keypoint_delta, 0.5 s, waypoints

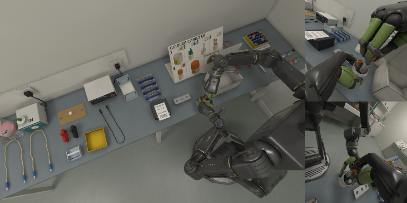R 322 992 444, 1 100 -6, -36 -5 -93, 6, tips 15 36 124, 24 59 126, 6 55 124, -10 43 56, -22 42 51. L 313 1075 445, 31 52 80, 94 -3 -35, 48, tips 15 -16 124, 24 -78 125, 6 -78 125, -10 -43 56, -22 -42 51. Base. Camera 1183, -4 93 38, 100 4 0

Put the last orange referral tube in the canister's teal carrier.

R501513500498500494502500505t505510497i498489496m500499500r500500500l500500500 L500500500487500505514499495t504460487i498522496m500520494r500500500l500500500 B500500500
